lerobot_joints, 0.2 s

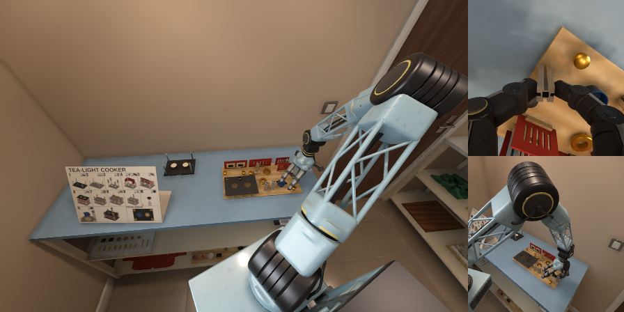R joints 78 42 31 114 -35 35 -121, 413 -471 954, -1 2 -100, -13 99 3, 14, tips 0 -21 175, 30 112 167, 0 17 178, -30 116 164. Torso joints 603. Base. Camera 12 165 1757, 63 -33 -70, -46 -89 0
{"j1.pos": 77.7, "j2.pos": 41.6, "j3.pos": 30.8, "j4.pos": 114.0, "j5.pos": -35.2, "j6.pos": 35.5, "j7.pos": -121.1, "grip.pos": 9, "thumb_x.pos": 0.0, "thumb_y.pos": -20.9, "thumb_z.pos": 175.3, "index_x.pos": 30.3, "index_y.pos": 112.0, "index_z.pos": 167.4, "middle_x.pos": 0.0, "middle_y.pos": 16.8, "middle_z.pos": 177.7, "ring_x.pos": -30.3, "ring_y.pos": 115.7, "ring_z.pos": 164.3, "t1.pos": 602.6, "forward.pos": 0.0, "left.pos": 0.0, "turn_left.pos": 0.0}

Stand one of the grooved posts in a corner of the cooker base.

{"j1.pos": 77.9, "j2.pos": 41.2, "j3.pos": 31.1, "j4.pos": 114.0, "j5.pos": -34.9, "j6.pos": 35.9, "j7.pos": -121.3, "grip.pos": 0, "thumb_x.pos": 0.0, "thumb_y.pos": -10.4, "thumb_z.pos": 171.5, "index_x.pos": 30.3, "index_y.pos": 106.6, "index_z.pos": 170.8, "middle_x.pos": 0.0, "middle_y.pos": 1.4, "middle_z.pos": 171.5, "ring_x.pos": -30.3, "ring_y.pos": 107.8, "ring_z.pos": 169.8, "t1.pos": 602.8, "forward.pos": 0.1, "left.pos": 0.0, "turn_left.pos": 0.0}
